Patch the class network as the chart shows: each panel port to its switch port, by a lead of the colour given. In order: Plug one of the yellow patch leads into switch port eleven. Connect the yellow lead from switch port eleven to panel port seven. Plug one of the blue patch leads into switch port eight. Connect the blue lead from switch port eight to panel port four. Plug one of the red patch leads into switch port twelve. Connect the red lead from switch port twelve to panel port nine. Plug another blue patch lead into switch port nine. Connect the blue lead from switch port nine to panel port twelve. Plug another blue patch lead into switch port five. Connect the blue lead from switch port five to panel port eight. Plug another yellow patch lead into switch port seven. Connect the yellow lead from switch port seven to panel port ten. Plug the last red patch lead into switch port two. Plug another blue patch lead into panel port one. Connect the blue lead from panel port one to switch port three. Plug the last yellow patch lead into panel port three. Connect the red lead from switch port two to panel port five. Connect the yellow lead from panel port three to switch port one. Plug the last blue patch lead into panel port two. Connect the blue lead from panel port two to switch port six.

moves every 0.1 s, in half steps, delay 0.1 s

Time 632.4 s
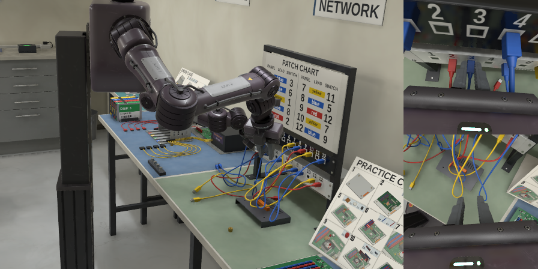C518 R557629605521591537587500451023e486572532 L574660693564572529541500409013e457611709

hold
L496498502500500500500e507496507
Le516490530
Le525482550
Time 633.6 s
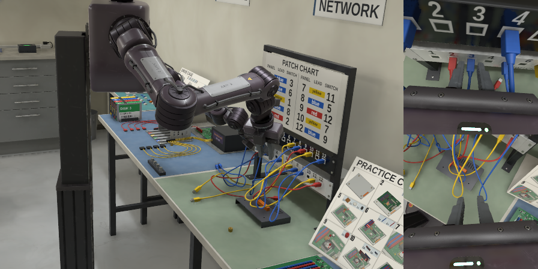C518 R557629605521591537587500451023e486572532 L573660693563572529541500409023e470597733

L497498500e531466517
R483498504496494502500e509494502 L487490496e518476513
R464502507490484505500e514486502 L471480490
R449502508486474506500e521480503 L454472482
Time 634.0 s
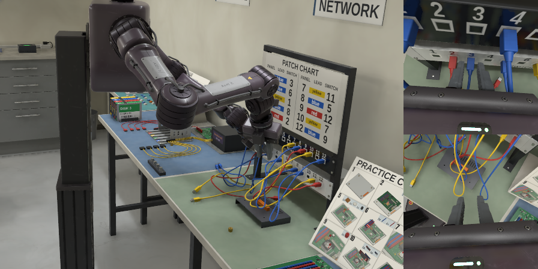C518 R554629606517592535590500456023e487570532 L571658692563572529541500409023e474592737

R442504510483470506500e523482505 L440466477
R438504511483470506500e523486507 L426464471
R440504510483470506500e522494512 L418464466
R449504508486476503500e520496513 L415466466500502500500
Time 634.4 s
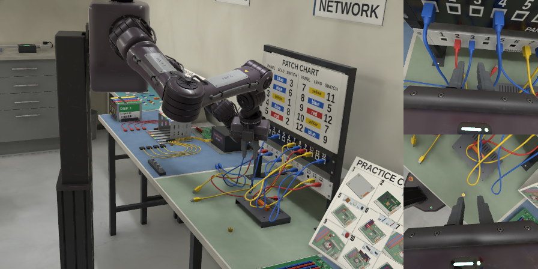C518 R541631607506596526597500478023e491566533 L555650685563572528541500409023e469591742

R464504507489482503500e520488508 L415468471499502501500
R479502505493490502500e516488506 L423472489499510504500
R492498500497496500500 L433478512498518509500
R496498502 L439484528496524513500
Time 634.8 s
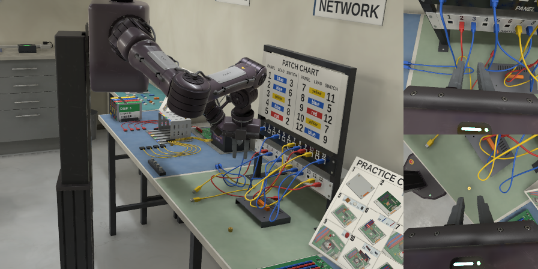C518 R536631608503598521599500486023e494564534 L539644682563575522533500406023e462590750

L442488539496530513500
L447488543496532513500e379524517
L448488545498530514500e391528498
L448488545501530514500e412524484
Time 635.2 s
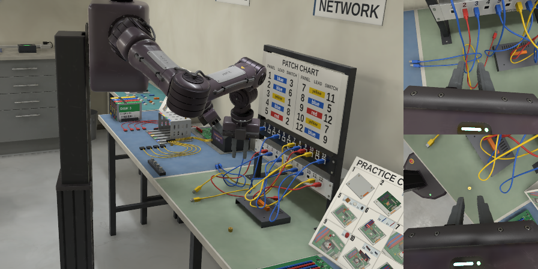C518 R536631608503598521599500486023e494564534 L526641691558582506510499401023e436594754

L448488545502532515500e436516485
L447490546501532517500e462500497
L446490548501530517500
L444490546504530517500e493454543
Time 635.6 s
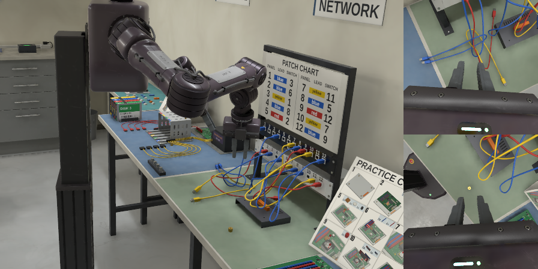C518 R536631608503598521599500486023e494564534 L515638701547588493485500401023e425593756

L447490543504530517500e500426562
L455490537503526514500e503418559
L467492527503520508500e502434540
L481496515502512504500e501462520
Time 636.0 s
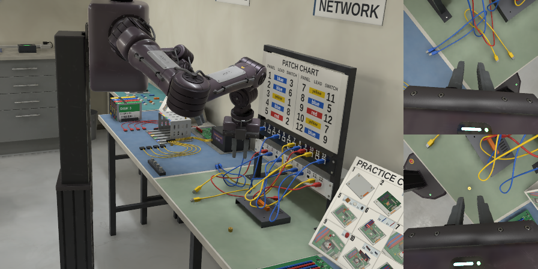C518 R536631608503598521599500486023e494564534 L505636709536592487466500406023e424576768

L493498505500504503500e505490507
hold
hold
hold
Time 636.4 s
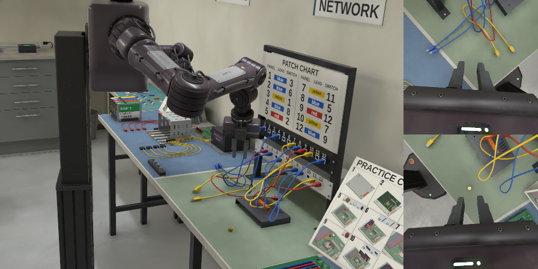C518 R536631608503598521599500486023e494564534 L504636710535593486464500407023e424575769

hold
hold
R494498500
hold
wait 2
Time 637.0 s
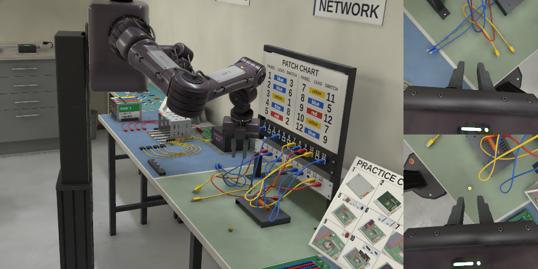C518 R536631608503598521599500486023e494564534 L504636710535593486464500407023e424575768

B501497498
B502488491
B504475482
B506463473
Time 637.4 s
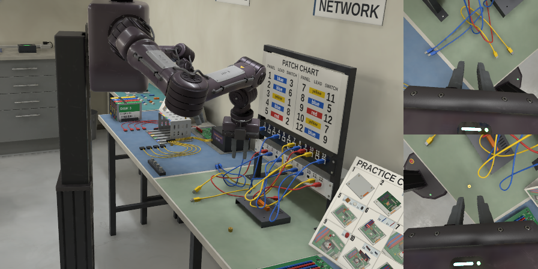C518 R536631602504598520599500484023e492564527 L507637704535593485462499408023e430575763

B507454467
B508449462
B508447461
B508448462
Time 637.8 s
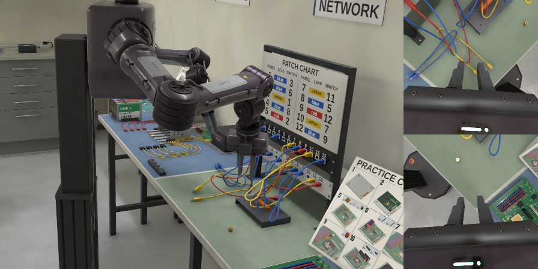C518 R538632566506598520596500473023e485564498 L521636670533593482452500412023e450575741

B507453466
B506461471
B504471478
B502483487
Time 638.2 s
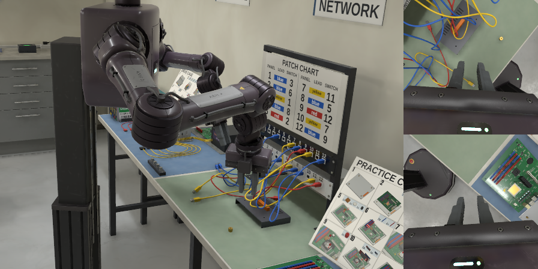C518 R536631538508598520593500464023e478564476 L528636644531593479444500417023e464574721

hold
hold
hold
hold
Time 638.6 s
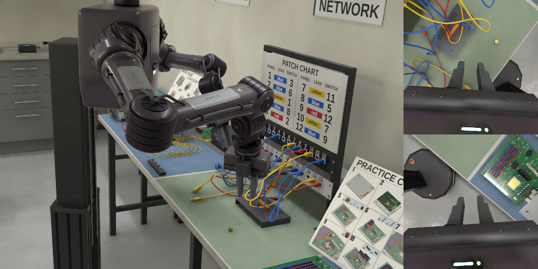C518 R535631538508598519593500464023e477564475 L528636644531593478443500418023e464574720

hold
hold
hold
hold
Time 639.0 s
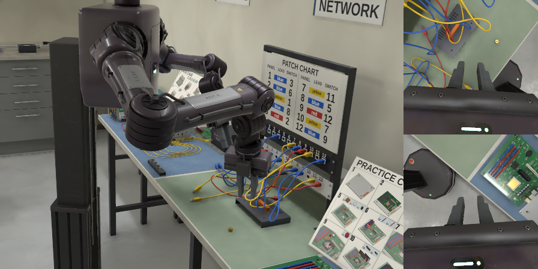C518 R536631537508598519593500463023e477564475 L529636643531593479443500418023e465575719

hold
R499500534501502499500e519502509 L492506509497512497500
R501502564504502498500e538496515 L486512512494524495500
R505500583506502497500e551492522 L484514515494530492500
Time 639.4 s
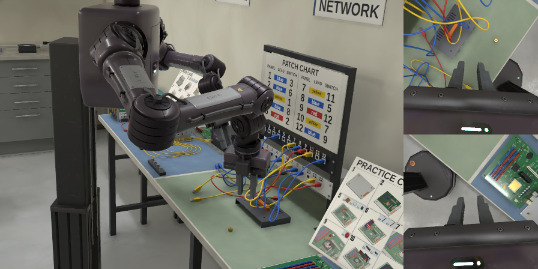C518 R536632544508597521593500463023e481564476 L527638644530592474436499423023e461569722

R504500590506502497500e558492529 L484516515492534490500
R502502581506502497500e554488527 L485514513491532492500
R502502569506504497500e545486525 L488512510493528493500e510432512
R502500566507502498500e541498529 L489510506494526495500e500466506
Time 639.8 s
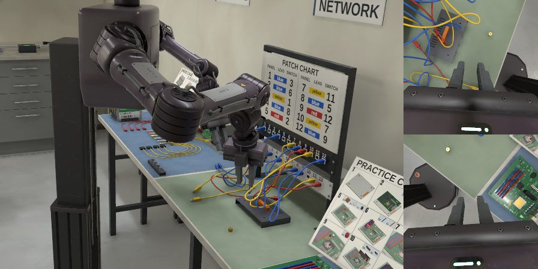C518 R537632562511596524592500460023e492561482 L525641647528588462420500440023e460551727

R503500576507502498500e544514540 L485512508491530495500e476504500
R503502589507504495500e546522550 L479514514490534493500e466518499
R503502595507504495500e546522556 L478516518490536493500e482508499
R501502593506502497500 L481516518490536496500e506490503
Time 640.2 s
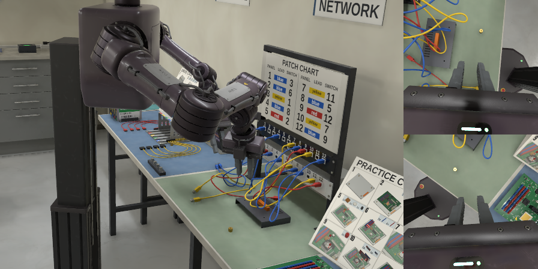C518 R538633581514595529591500458023e502565493 L521645650520584450407500462023e455552727

R504502590507502498500 L484516515489536498500e533476503
R505502583508504497500 L485516513489536498500e540474501
R503502557 L486514512491530498500e527500497
R499500531503500497500 L486510509494526497500
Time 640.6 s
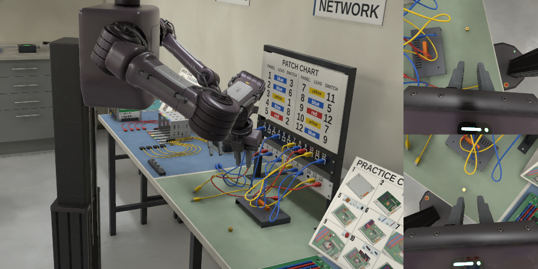C518 R539634599515593533590500457023e509569505 L519649653507579439401500488023e460550727

R497498519 L482510508493526499500
R495498509501500499500 L481512509494530500500
L482516511494534500500
L485518508500536500500
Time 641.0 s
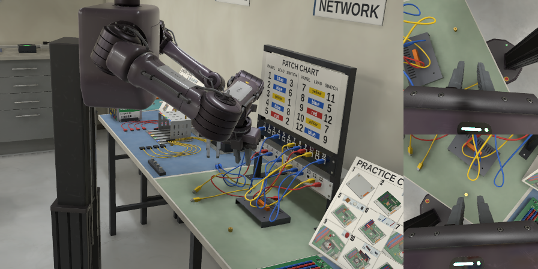C518 R539634602517593533590500457023e510569507 L516652656493575435401500511023e460561725

L487520505506536500500
L487520505508536500500
L486520506510538498500e543528482
L486520506510538495500e545512487
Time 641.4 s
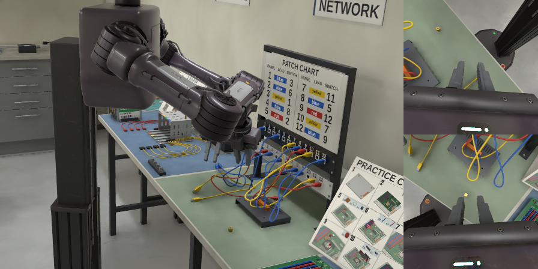C518 R539634602516593533590500457023e510569507 L513657657476578443408500538023e468570721

L486520506510536495500e543510485
L486522506510536495500e543508485
L489522506508536494500e543506485
L487520505508536494500e540504485
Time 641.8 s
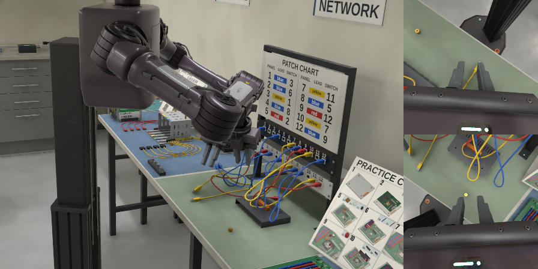C518 R539634602516593533590500457023e510569507 L511662659465583456422500563023e477571719

L486520506508536494500e538500486
L486522506507536493500e536498487
L487522505507536493500e533498487
L487522505505536491500e532500486
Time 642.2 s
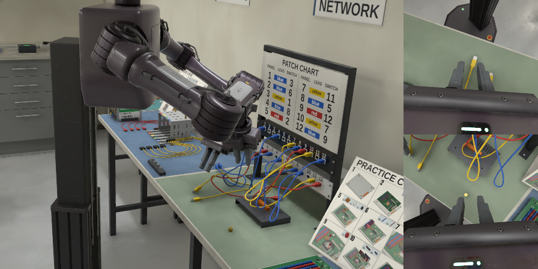C518 R539634602516593533590500457023e510569507 L508667661459587471443500582023e484570716

L486528503504532493500e528504485
L489542501504520496500
L490552499503512497500
L490546496
